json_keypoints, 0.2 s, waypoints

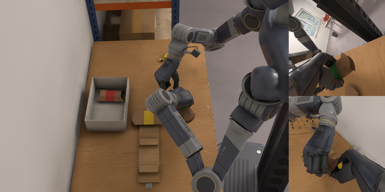R 377 25 902, -21 24 -95, 69 72 3, 10, tips 16 29 124, 15 64 126, 7 45 62, -10 43 56, -22 42 51. L 335 72 876, 18 -33 -93, 76 65 -8, 41, tips 16 -16 124, 21 -74 125, 4 -70 124, -13 -78 121, -28 -76 109. Base. Camera 249 951 1993, 16 -63 -76, -98 -19 -5
{"right": {"points": [401.9, -3.0, 1016.4, 366.6, 14.3, 902.0, 387.5, 36.2, 902.9], "thumb": [16.3, 29.2, 124.1], "index": [15.1, 63.6, 125.5], "middle": [6.9, 45.3, 62.4], "ring": [-10.1, 42.8, 55.7], "little": [-22.0, 41.9, 51.0]}, "left": {"points": [313.3, 110.7, 987.5, 358.0, 91.3, 873.7, 312.0, 52.0, 878.5], "thumb": [15.5, -16.3, 124.2], "index": [21.4, -73.6, 125.0], "middle": [4.0, -70.4, 124.3], "ring": [-12.5, -78.5, 121.3], "little": [-27.5, -76.0, 109.3]}, "base": [0.0, 0.0, 0.000]}

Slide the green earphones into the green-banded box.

{"right": {"points": [402.1, -2.9, 1016.5, 367.0, 14.7, 902.1, 387.3, 35.9, 903.0], "index": [15.1, 64.2, 125.5], "middle": [6.9, 45.4, 62.4], "ring": [-10.3, 43.0, 55.3], "little": [-21.7, 42.0, 51.2]}, "left": {"points": [313.3, 110.6, 987.5, 352.2, 86.3, 874.3, 317.7, 56.8, 877.9], "thumb": [14.6, -32.5, 122.1], "index": [21.2, -63.6, 123.7], "middle": [4.1, -68.7, 123.5], "ring": [-12.4, -76.3, 121.6], "little": [-26.8, -72.4, 109.3]}}
